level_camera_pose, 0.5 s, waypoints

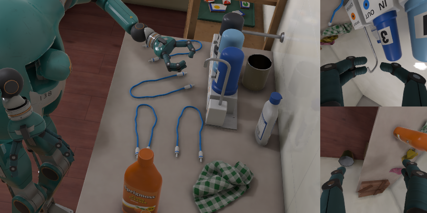R -207 1024 772, 32 90 -29, 94 -25 25, 126, tips 0 -75 146, 12 74 147, -12 74 147. L 209 1121 1332, 76 -2 -65, 59 -39 71, 26, tips 0 22 130, 12 -21 131, -12 -21 131. Camera 1309, 7 71 70, 100 -9 0
R448756443532590471594475525126t500500500i500500500m500500500 L552780583576498435559461571026t500500500i500500500m500500500

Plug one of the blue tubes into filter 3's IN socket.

R449756443532590472594475525126 L557796579568548445566491574026t500500499
